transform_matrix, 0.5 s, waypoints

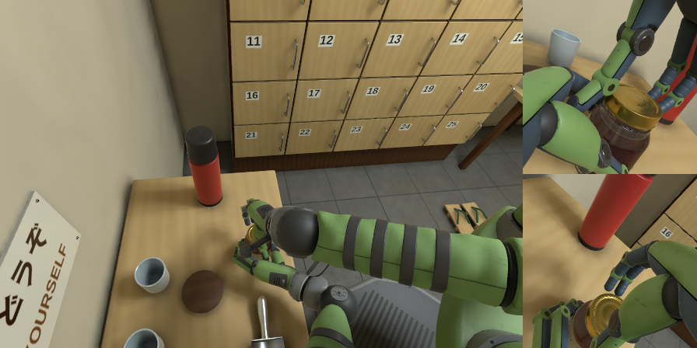R 595 220 94, 1 0 -100, 87 -49 1, 86, tips 16 -9 143, 23 91 143, 6 92 144. L 600 207 32, 69 -50 -53, -65 -75 -14, 67, tips 16 1 148, 23 -80 144, 6 -81 144. Camera 433 467 720, 35 -51 -78, -79 -61 5
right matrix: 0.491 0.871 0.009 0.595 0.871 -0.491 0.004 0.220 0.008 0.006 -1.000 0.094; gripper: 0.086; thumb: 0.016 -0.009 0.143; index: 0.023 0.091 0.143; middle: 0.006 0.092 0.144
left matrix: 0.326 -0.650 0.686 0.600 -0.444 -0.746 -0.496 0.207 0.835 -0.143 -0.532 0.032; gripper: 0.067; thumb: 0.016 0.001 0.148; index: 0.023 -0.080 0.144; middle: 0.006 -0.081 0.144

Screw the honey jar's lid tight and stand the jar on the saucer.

right matrix: 0.099 0.995 -0.014 0.594 0.995 -0.099 -0.012 0.202 -0.013 -0.013 -1.000 0.088; gripper: 0.083; thumb: 0.015 -0.009 0.143; index: 0.023 0.090 0.144; middle: 0.006 0.090 0.144
left matrix: 0.331 -0.647 0.686 0.600 -0.442 -0.749 -0.493 0.207 0.834 -0.140 -0.534 0.032; gripper: 0.053; thumb: 0.017 -0.025 0.150; index: 0.021 -0.057 0.139; middle: 0.006 -0.069 0.141
